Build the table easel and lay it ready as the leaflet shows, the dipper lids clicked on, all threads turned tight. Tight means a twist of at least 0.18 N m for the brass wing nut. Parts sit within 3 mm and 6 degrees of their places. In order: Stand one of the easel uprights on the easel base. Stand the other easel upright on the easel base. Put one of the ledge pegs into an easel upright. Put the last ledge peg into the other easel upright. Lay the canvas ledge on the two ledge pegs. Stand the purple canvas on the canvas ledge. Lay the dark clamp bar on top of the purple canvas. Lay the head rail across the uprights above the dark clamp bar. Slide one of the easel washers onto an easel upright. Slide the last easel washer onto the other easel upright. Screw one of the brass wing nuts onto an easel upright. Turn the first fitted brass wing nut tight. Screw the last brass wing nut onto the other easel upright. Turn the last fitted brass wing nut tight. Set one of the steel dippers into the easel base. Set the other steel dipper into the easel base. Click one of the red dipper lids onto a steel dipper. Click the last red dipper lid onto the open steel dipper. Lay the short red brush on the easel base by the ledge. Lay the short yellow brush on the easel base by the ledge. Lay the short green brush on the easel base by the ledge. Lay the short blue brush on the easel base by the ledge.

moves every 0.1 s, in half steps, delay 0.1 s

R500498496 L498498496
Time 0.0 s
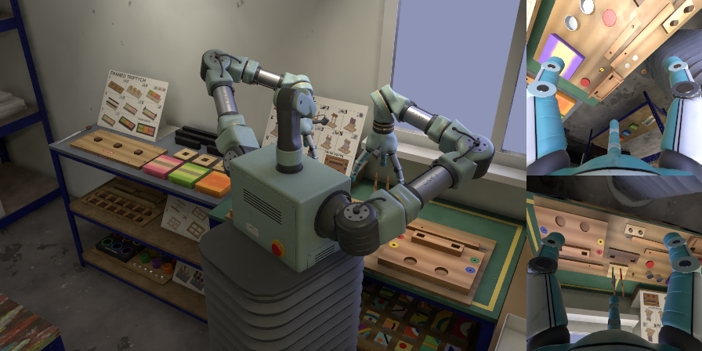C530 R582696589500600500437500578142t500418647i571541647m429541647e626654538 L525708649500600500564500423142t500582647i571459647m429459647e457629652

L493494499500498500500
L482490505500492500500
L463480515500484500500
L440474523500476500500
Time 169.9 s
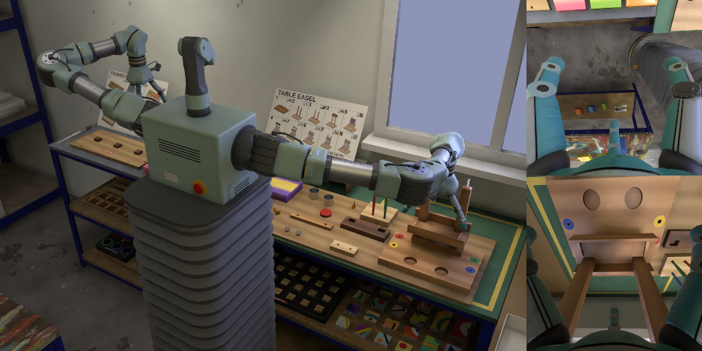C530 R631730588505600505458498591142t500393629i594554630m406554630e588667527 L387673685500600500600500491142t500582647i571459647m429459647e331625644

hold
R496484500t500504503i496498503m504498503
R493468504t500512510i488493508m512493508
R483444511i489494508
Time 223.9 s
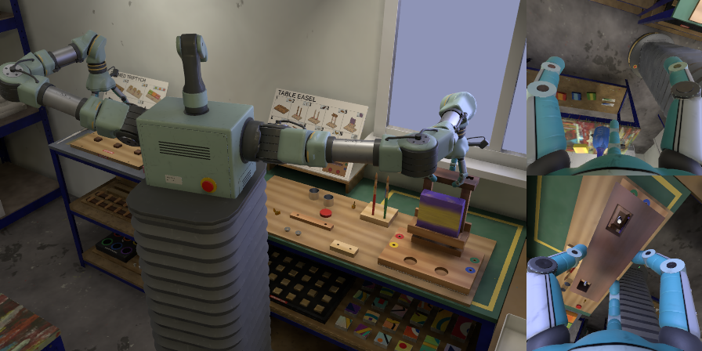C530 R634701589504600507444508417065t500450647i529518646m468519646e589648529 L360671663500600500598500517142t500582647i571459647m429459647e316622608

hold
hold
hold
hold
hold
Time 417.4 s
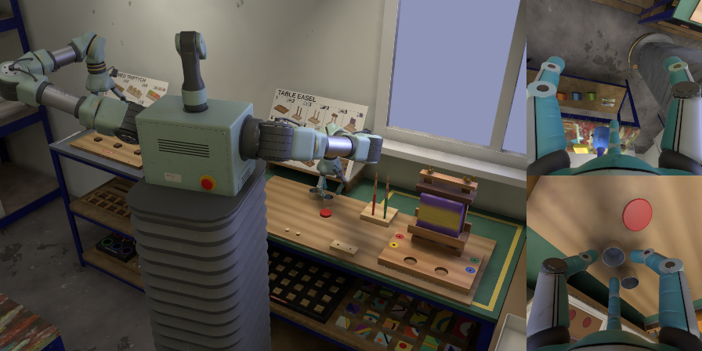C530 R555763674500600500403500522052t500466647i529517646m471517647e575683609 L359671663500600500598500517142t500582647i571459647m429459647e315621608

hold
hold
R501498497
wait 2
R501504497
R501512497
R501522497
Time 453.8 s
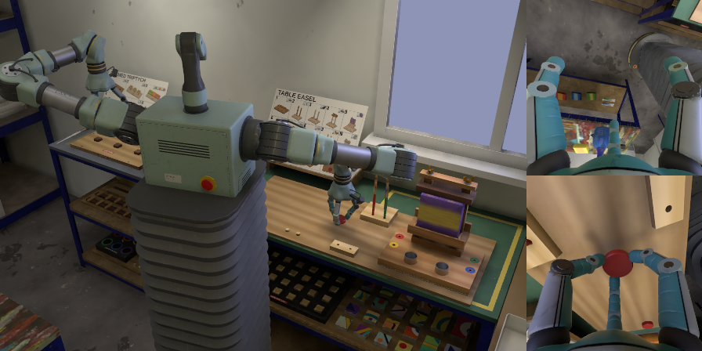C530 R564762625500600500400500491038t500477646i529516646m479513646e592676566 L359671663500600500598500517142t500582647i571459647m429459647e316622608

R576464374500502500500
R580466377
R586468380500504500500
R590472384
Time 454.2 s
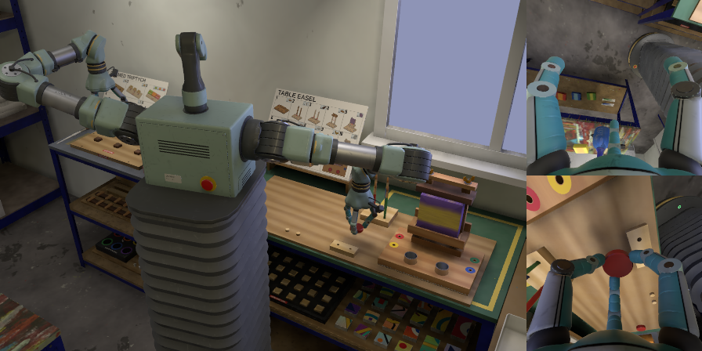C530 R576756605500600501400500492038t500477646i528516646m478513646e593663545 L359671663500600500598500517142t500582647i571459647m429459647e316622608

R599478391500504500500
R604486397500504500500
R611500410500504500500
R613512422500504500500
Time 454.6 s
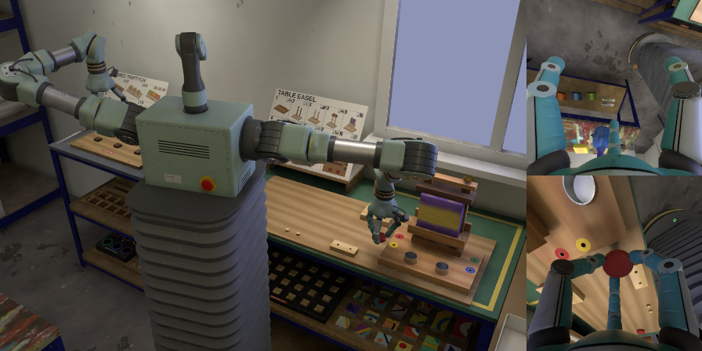C530 R593754588500600501400500494038t500477646i528516646m478513646e590652532 L359671662500600500598500517142t500582647i571459647m429459647e316622608

R606522439
R592526456
R570526470501502497500
R549522481
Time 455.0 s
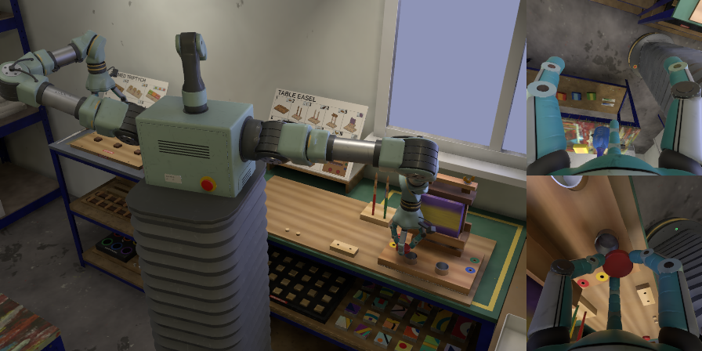C530 R609758579500600501400500495038t500477646i528516646m478513646e590651531 L359671663500600500598500517142t500582647i571459647m429459647e316622608

R527514490502502499500
R512506496500502500500
hold
hold
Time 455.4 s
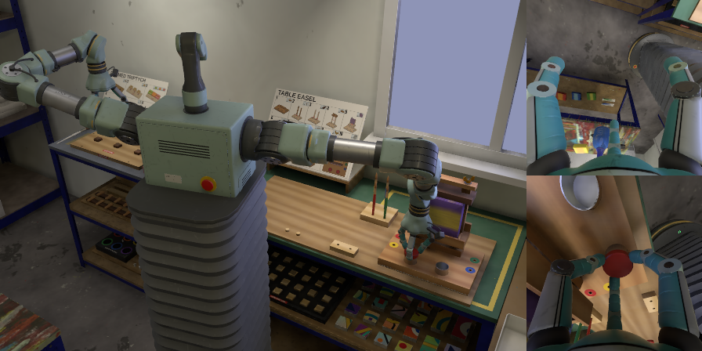C530 R612760578500600501400500496038t500477646i528516646m478513646e590652532 L359671663500600500598500517142t500582647i571459647m429459647e316622608

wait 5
R497496499
hold
hold
hold
R499498498
R499500498
R500502500
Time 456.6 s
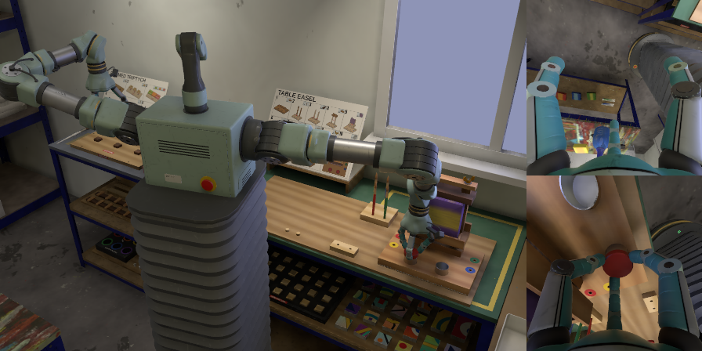C530 R612760578500600501400500496038t500477646i528516646m478513646e590652532 L359671663500600500598500517142t500582647i571459647m429459647e316622608

R500504500
hold
R499504498
hold
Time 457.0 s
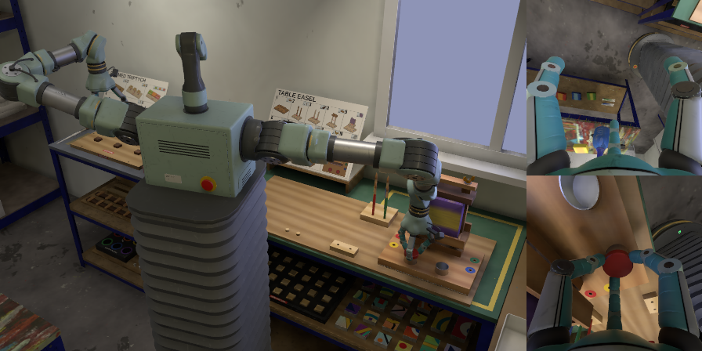C530 R612761579500600501400500496038t500477646i528516646m478513646e591653533 L359671663500600500598500517142t500582647i571459647m429459647e316622608

R496504497
R497504499
R497506499
R499506498
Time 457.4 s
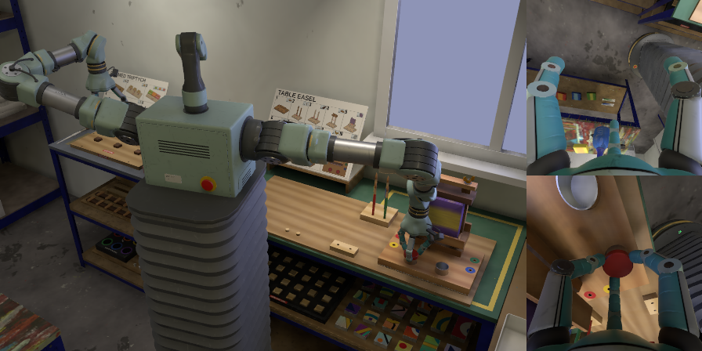C530 R612762579500600501400500496038t500477646i528516646m478513646e591654533 L359671663500600500598500517142t500582647i571459647m429459647e316622608

R499504498
hold
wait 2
R499498498
R499500498
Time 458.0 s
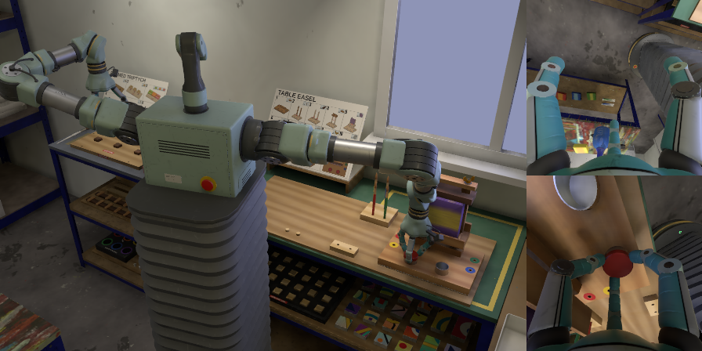C530 R612763578500600501400500496038t500477646i528516646m478513646e591654533 L359671663500600500598500517142t500582647i571459647m429459647e316622608

R499504498t501522489i466483482
R499508498
R499508498
R499510498
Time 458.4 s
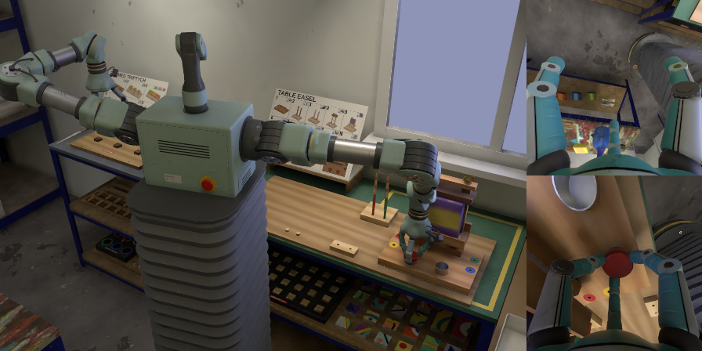C530 R612764578500600501400500496038t500477645i528517646m478513646e591655534 L359671663500600500598500517142t500582647i571459647m429459647e316622608

R497512499
R497516499
R499518498
hold
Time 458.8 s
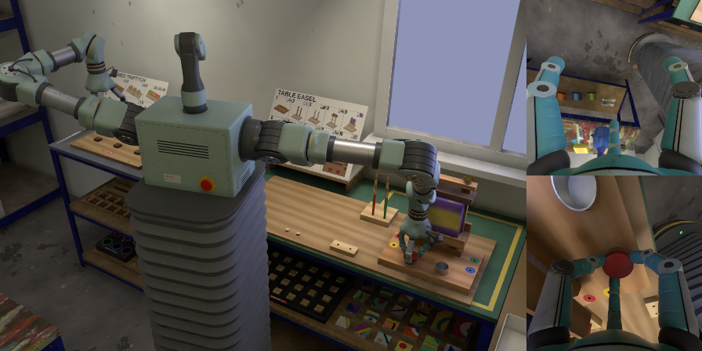C530 R612764579500600501400500497038t500477645i528516646m478513646e591655534 L359671663500600500598500517142t500582647i571459647m429459647e316622608

Rt500523489i468481483m529483482
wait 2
R499506498
R499500498
R499500498
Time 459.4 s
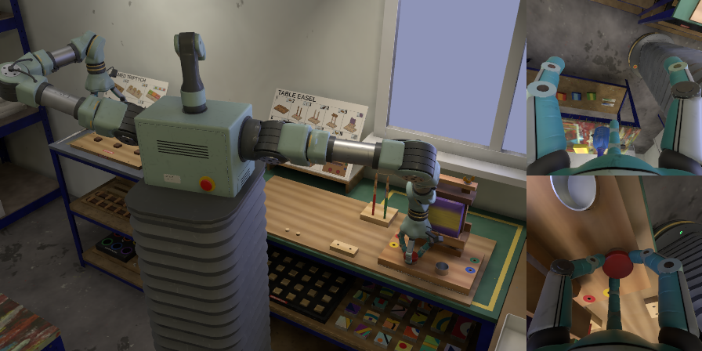C530 R612764579500600501400500496037t500477645i528516646m478512646e591655534 L359671663500600500598500517142t500582647i571459647m429459647e316622609

R499500498t500518492i475486489m523487488
Rt500506498i491495498m509495497
Rt500499500i501500500m499500500
Rt500498500i501501500m499501500
Rt500497500i502501500m498501500
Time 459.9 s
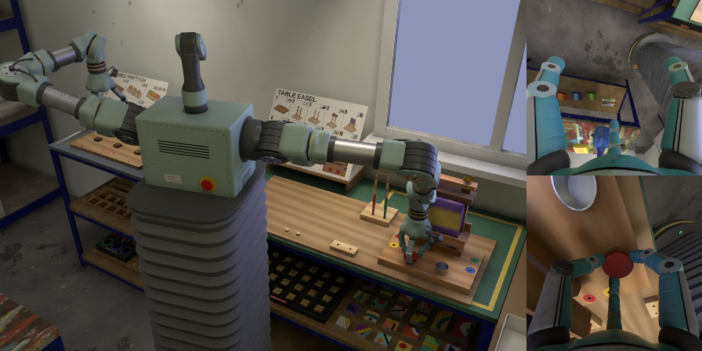C530 R612764579500600501400500496041t500475646i530517647m477513646e591655534 L359671663500600500598500517142t500582647i571459647m429459647e316622608

Rt500497500i503501500m497502500
Rt500493500i504502500m494503500
Ri502502500m495503500
Rt500495500i499500500
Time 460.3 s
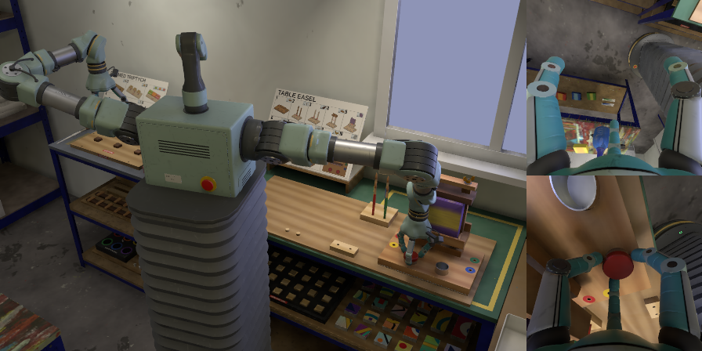C530 R612765579500600501400500496051t500469646i533518647m472516646e591655534 L360671663500600500598500517142t500582647i571459647m429459647e316622608

Rt500498501i496498500
hold
Ri498499500
hold
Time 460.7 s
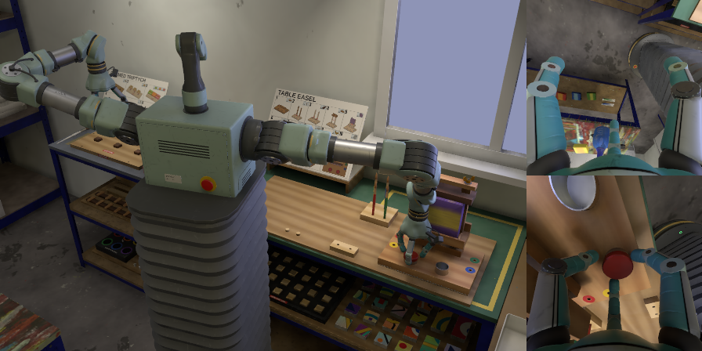C530 R612765579500600501400500496053t500466647i530517647m470517646e591655534 L359671663500600500598500517142t500582647i571459647m429459647e316622608

hold
R499490498
R497480499
R495470498502498499500
R487462500502494499500t500498500i501501500m499501500
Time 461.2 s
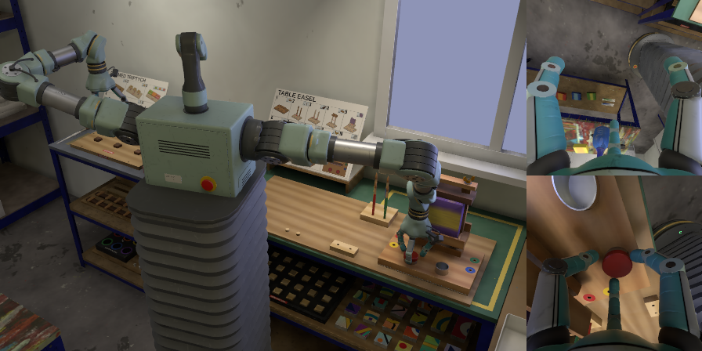C530 R612763579500600501400500496053t500466647i530517647m470517646e591654533 L359671663500600500598500517142t500582647i571459647m429459647e316622608

R471456504500488500500
R450452513500480500500e492482477
R423456525500472500500
R397464536499466498500
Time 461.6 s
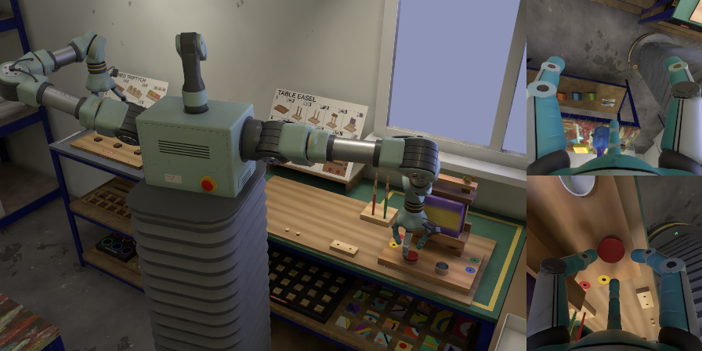C530 R605756581500600501401500487055t500464647i531518647m469518646e590650530 L359671663500600500598500517142t500582647i571459647m429459647e316622608

R376474552499462498500
R365482565500462500500
R359492577500464500500
R361498585500468500500
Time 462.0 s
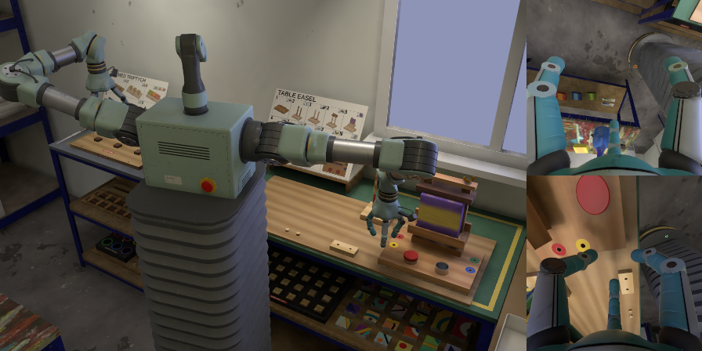C530 R585753591501600501406501466056t500464647i531518647m469518646e591653533 L359671663500600500598500517142t500582647i571459647m429459647e316622608

R362502591500470500500e519574592
R363506593500474500500e513580615
R367508595500474500500
R368510597500476500500
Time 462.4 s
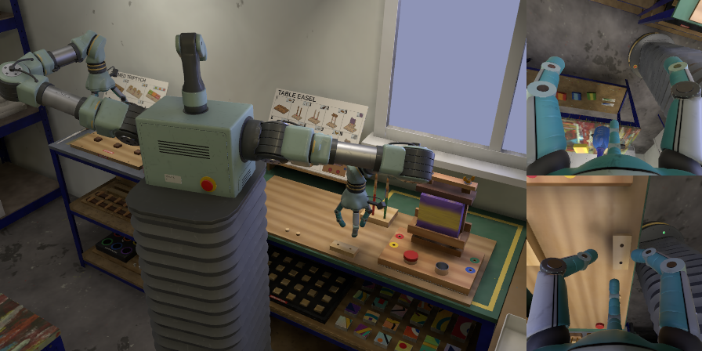C530 R562754606500600501413501451056t500464647i531518647m469518646e593666550 L359671663500600500598500517142t500582647i571459647m429459647e316621608

R369512599500476500500
R370512600500476500500
R373514601500478500500e455572664
R373516601500478500500e442564664
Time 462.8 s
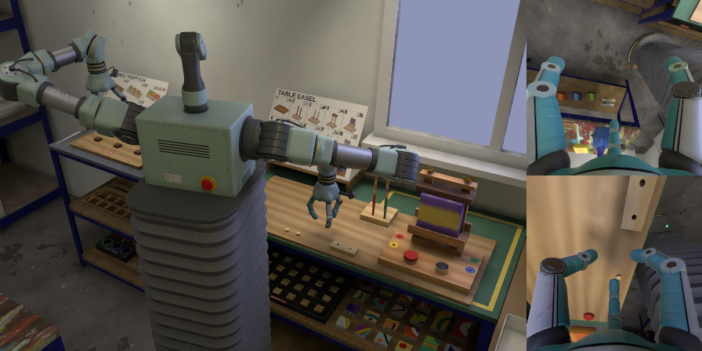C530 R542756623501600500420501440056t500464647i531518647m469518646e590680575 L359671663500600500598500517142t500582647i571459647m429459647e316622608

R373518603500478500500e431554661
R374518605500478500500
R377518606500478500500
R378518607501478502500
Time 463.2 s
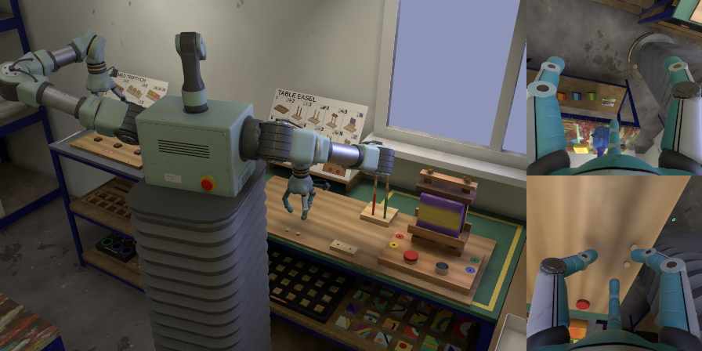C530 R521760641501600500428500431056t500464647i531518647m469518646e577689601 L359671663500600500598500517142t500582647i571459647m429459647e316622608

R380520606501478502500
R381522608503480501500
R383520609502480499500
R389520606502480499500
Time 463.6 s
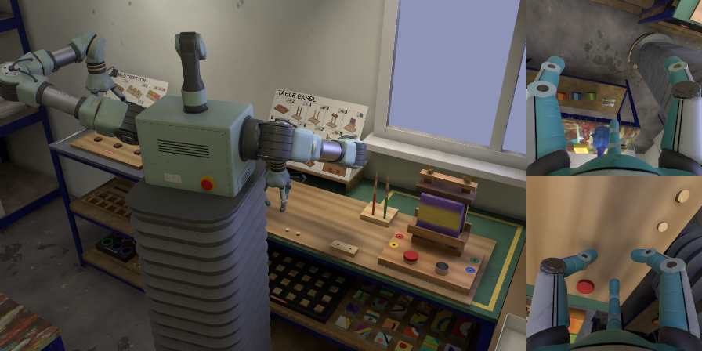C530 R502764659500600500437500423056t500464647i531518647m469518646e559693621 L359671663500600500598500517142t500582647i571459647m429459647e316622608

R399518596500482500500
R414516582501484502500
R436510563503488501500
R455506544503492501500
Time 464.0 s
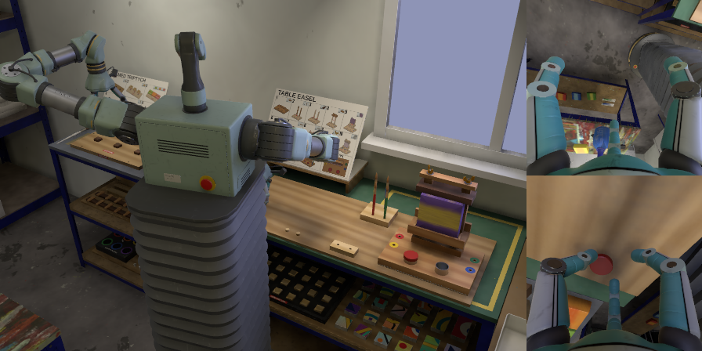C530 R487767674500600499444500417056t500464647i531518647m469518646e542694633 L359671663500600500598500517142t500582647i571459647m429459647e316622608

R476502524
hold
hold
R499498498
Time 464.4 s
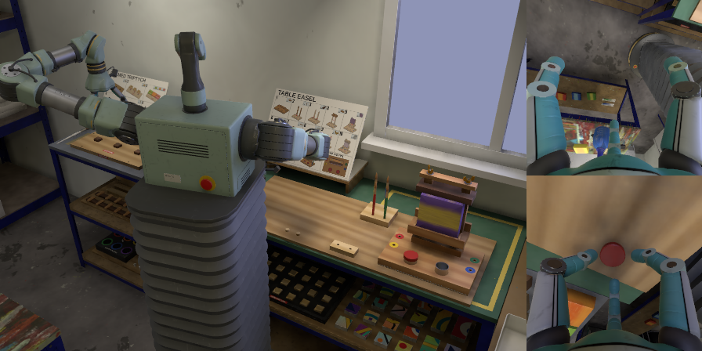C530 R484768678500600500446500416056t500464647i531518647m469518646e538694635 L359671663500600500598500517142t500582647i571459647m429459647e316622608

hold
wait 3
R504498495
hold
hold
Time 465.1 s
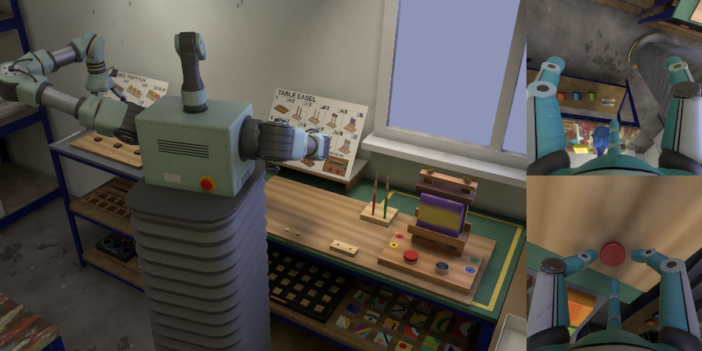C530 R484768678500600500446500416056t500464647i531518647m469518646e538694635 L359671663500600500598500517142t500582647i571459647m429459647e316622608

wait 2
R502502499
R503508501
R505518502
R505524502
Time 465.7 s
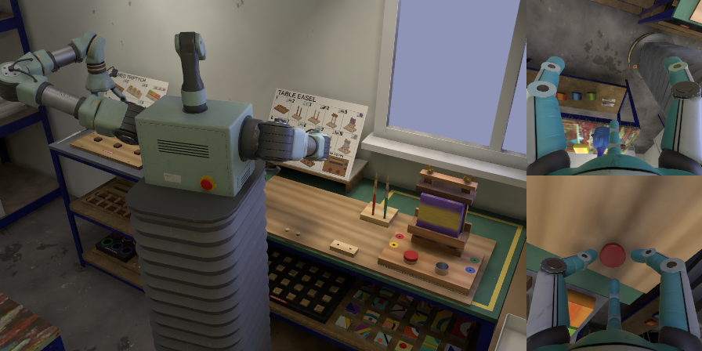C530 R484769678500600500446500416056t500464647i531518647m469518646e538695634 L359671663500600500598500517142t500582647i571459647m429459647e316622608

R504526500
R502524499
R502518499
R502512499
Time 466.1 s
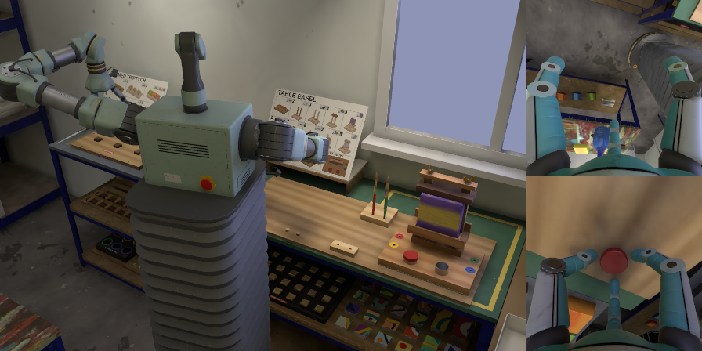C530 R485773678500600500446500416056t500464647i531518647m469518646e536697634 L359671663500600500598500517142t500582647i571459647m429459647e316622608

hold
hold
hold
hold
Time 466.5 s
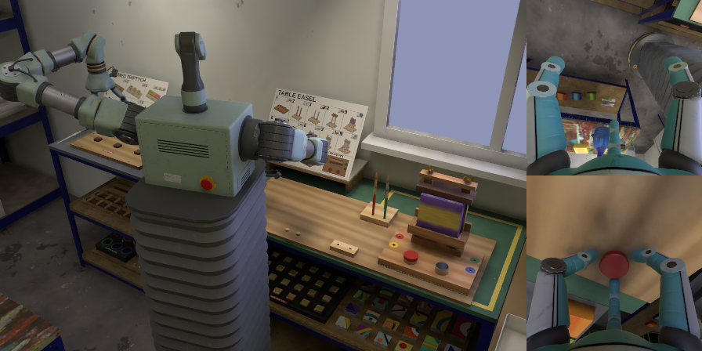C530 R485775678500600500446500416056t500464647i531518647m469518646e536698633 L359671663500600500598500517142t500582647i571459647m429459647e316622608

hold
R501498497
hold
R501500497
hold
R501502497
Rt500506500i496498500m504498500
R501500497
Rt500506500i496498500m504498500
